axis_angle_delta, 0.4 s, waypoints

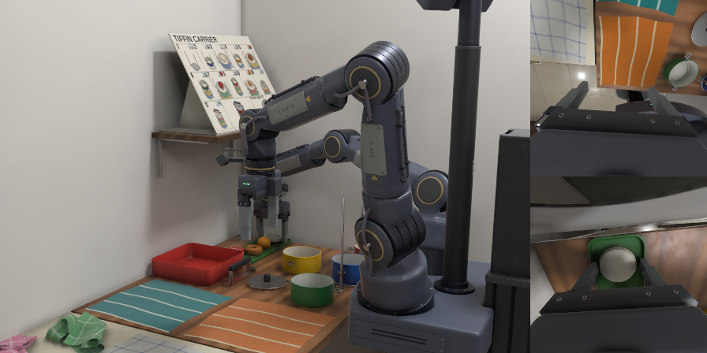R 648 -419 25, 0 -9 -100, -100 1 0, 77. L 339 236 247, 0 0 -100, 0 -100 0, 110. Base. Camera -339 1480 625, 46 -87 -18, -88 -47 1

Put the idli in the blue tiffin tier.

right position: 0.0 -0.1 -0.1; rotation: 0.45 0.89 0.01 0.1; gripper: 7.3
left position: 0.0 0.0 0.0
base: 0.0 0.0 0.0
